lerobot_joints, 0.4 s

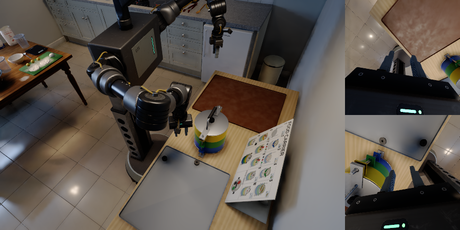R joints 103 29 -121 129 -64 -6 67, 400 -213 188, 0 0 -100, -88 -48 0, 40. L joints 123 60 -122 128 -78 11 3, 404 395 292, 0 0 -100, 49 -87 0, 45. Torso joints 881. Base. Camera 655 -761 1013, -31 59 -75, 91 40 -7
{"right_j1.pos": 102.9, "right_j2.pos": 29.2, "right_j3.pos": -120.6, "right_j4.pos": 129.2, "right_j5.pos": -64.1, "right_j6.pos": -5.9, "right_j7.pos": 67.1, "right_grip.pos": 36, "left_j1.pos": 122.8, "left_j2.pos": 60.4, "left_j3.pos": -121.8, "left_j4.pos": 127.6, "left_j5.pos": -78.3, "left_j6.pos": 10.7, "left_j7.pos": 3.1, "left_grip.pos": 41, "t1.pos": 881.2, "forward.pos": 0.0, "left.pos": 0.0, "turn_left.pos": 0.0}

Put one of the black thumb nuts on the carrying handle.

{"right_j1.pos": 90.9, "right_j2.pos": 38.0, "right_j3.pos": -125.8, "right_j4.pos": 131.8, "right_j5.pos": -61.7, "right_j6.pos": -22.0, "right_j7.pos": 45.0, "right_grip.pos": 36, "left_j1.pos": 122.9, "left_j2.pos": 60.3, "left_j3.pos": -121.8, "left_j4.pos": 127.7, "left_j5.pos": -78.3, "left_j6.pos": 10.7, "left_j7.pos": 3.3, "left_grip.pos": 41, "t1.pos": 881.1, "forward.pos": 0.0, "left.pos": 0.0, "turn_left.pos": 0.0}
